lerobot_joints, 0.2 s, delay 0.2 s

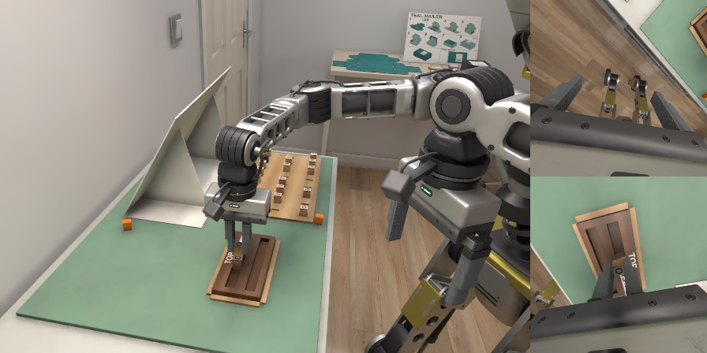R joints 83 26 -82 71 -98 93 -15, 542 -145 79, -1 -1 -100, 87 -50 -1, 17. L joints 109 40 -86 110 -70 100 -108, 381 135 237, 0 0 -100, 0 -100 0, 110. Torso joints 417. Base. Camera 703 431 570, -30 -82 -49, -95 32 3
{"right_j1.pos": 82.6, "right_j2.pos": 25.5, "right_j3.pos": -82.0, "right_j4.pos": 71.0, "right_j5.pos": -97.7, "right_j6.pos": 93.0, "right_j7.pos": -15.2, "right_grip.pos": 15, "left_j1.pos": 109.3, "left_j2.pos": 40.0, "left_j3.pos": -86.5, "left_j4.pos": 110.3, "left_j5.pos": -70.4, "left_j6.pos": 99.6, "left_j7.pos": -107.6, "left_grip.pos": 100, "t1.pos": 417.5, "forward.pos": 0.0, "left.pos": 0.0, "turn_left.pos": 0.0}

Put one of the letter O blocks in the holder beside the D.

{"right_j1.pos": 82.2, "right_j2.pos": 23.0, "right_j3.pos": -82.3, "right_j4.pos": 67.5, "right_j5.pos": -98.5, "right_j6.pos": 91.8, "right_j7.pos": -16.1, "right_grip.pos": 0, "left_j1.pos": 109.3, "left_j2.pos": 40.1, "left_j3.pos": -86.5, "left_j4.pos": 110.3, "left_j5.pos": -70.4, "left_j6.pos": 99.5, "left_j7.pos": -107.6, "left_grip.pos": 100, "t1.pos": 417.5, "forward.pos": -0.1, "left.pos": 0.0, "turn_left.pos": 0.0}
